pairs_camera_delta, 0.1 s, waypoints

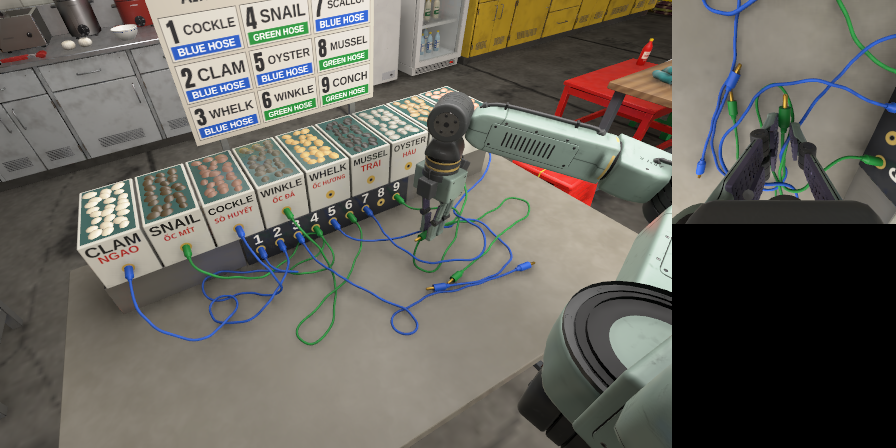R 202 7 768, 2 77 63, -64 -47 60, 14. Base. Camera 608, -6 -74 -67

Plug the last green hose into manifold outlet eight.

position x=-20 y=-4 z=+10 rotation rx=+1.3 ry=+20.0 rz=+20.7 grip=-14 | base forward=+0 left=+0 turn_left=+0.0
